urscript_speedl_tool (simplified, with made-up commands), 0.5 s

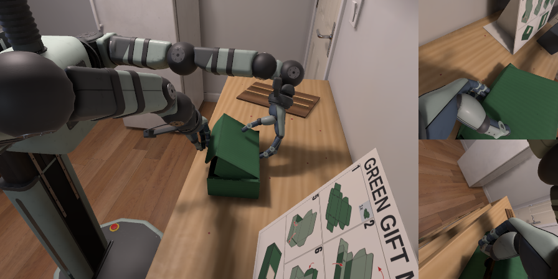R -42 452 572, 21 98 -2, 12 -1 99, 0, tips 10 35 103, 19 39 104, 4 43 106, -10 42 102. L 104 439 566, -84 51 -21, -54 -68 50, 71, tips 12 3 104, 17 -81 105, 3 -81 105, -11 -80 102. Base. Camera 1399, -2 60 80, 100 4 0

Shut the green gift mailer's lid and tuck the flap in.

right: speedl(in_tool([-0.027, 0.000, 0.003, 0.01, -0.05, 0.00]), a=5)
right: rq_move(255)
right: set_thumb([0.000, 0.000, 0.000])
right: set_index([0.000, 0.000, 0.000])
right: set_middle([0.000, 0.000, 0.000])
right: set_ring([0.000, 0.000, 0.000])
left: speedl(in_tool([0.000, 0.004, 0.005, 0.10, 0.02, 0.01]), a=5)
left: rq_move(43)
left: set_thumb([0.000, 0.000, 0.000])
left: set_index([0.000, 0.000, 0.000])
left: set_middle([0.000, 0.000, 0.000])
left: set_ring([0.000, 0.000, 0.000])
set_base([0.000, 0.000, 0.000])
